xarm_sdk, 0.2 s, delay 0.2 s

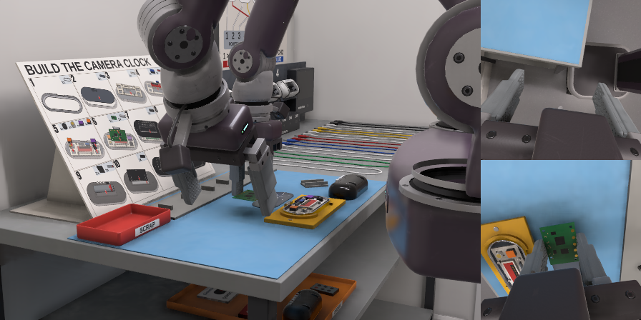R 420 -235 824, 1 0 -100, 99 -11 1, 41. L 336 77 900, -5 -50 -87, -99 11 -1, 94. Base. Camera 71 734 1089, 35 -92 -20, -93 -35 0
right.set_servo_cartesian([419.8, -235.1, 824.3, 179.5, -0.1, 83.8])
right.set_gripper_position(370)
left.set_servo_cartesian([336.0, 77.3, 900.0, -179.6, -29.9, -96.5])
left.set_gripper_position(849)
base.move(0.0, 0.0, 0.0)

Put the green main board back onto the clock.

right.set_servo_cartesian([350.8, -262.7, 828.7, 179.7, -0.1, 83.9])
right.set_gripper_position(304)
